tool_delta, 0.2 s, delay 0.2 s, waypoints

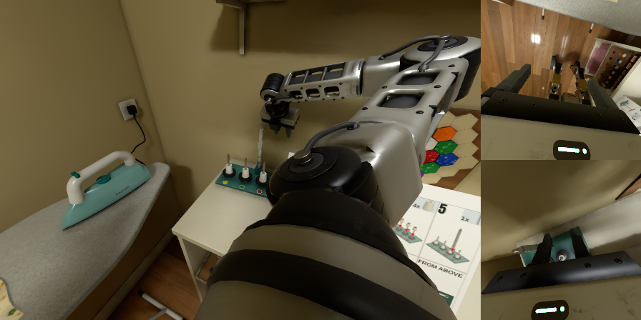R 153 295 587, 31 83 47, 83 0 -56, 37. L -334 225 -98, 0 100 0, 41 0 91, 110. Base. Head -66 35. Camera 535, 0 58 81, 100 0 0

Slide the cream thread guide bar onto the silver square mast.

R500500500500500500500 L500500500 B483500472 E501500
